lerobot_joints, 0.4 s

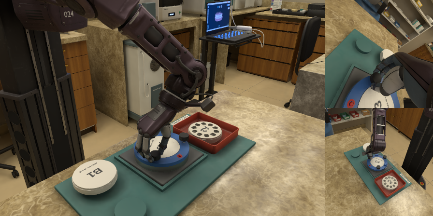R joints 91 19 -140 66 105 -82 166, 498 -240 65, -1 0 -100, -57 -82 0, 16, tips 10 24 104, 20 54 105, 4 52 105, -8 36 47, -19 35 42. Torso joints 782. Base. Camera 699 -678 427, -34 82 -45, 92 39 0
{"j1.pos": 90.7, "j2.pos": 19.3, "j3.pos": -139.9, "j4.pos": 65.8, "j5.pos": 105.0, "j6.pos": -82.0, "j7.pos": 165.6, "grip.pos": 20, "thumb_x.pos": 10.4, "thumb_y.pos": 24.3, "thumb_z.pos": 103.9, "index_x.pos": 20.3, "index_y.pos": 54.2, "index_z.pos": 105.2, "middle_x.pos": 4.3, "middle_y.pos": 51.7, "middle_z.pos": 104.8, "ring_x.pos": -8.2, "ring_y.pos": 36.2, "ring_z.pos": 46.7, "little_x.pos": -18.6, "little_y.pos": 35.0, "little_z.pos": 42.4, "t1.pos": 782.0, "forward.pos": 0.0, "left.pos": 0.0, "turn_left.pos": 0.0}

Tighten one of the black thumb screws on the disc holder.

{"j1.pos": 90.7, "j2.pos": 19.4, "j3.pos": -139.9, "j4.pos": 65.6, "j5.pos": 104.8, "j6.pos": -81.9, "j7.pos": 165.3, "grip.pos": 39, "thumb_x.pos": 10.8, "thumb_y.pos": 14.6, "thumb_z.pos": 104.2, "index_x.pos": 21.6, "index_y.pos": 63.3, "index_z.pos": 105.4, "middle_x.pos": 5.8, "middle_y.pos": 62.1, "middle_z.pos": 105.2, "ring_x.pos": -8.2, "ring_y.pos": 36.2, "ring_z.pos": 47.7, "little_x.pos": -18.0, "little_y.pos": 34.7, "little_z.pos": 43.1, "t1.pos": 782.0, "forward.pos": 0.0, "left.pos": 0.0, "turn_left.pos": 0.0}
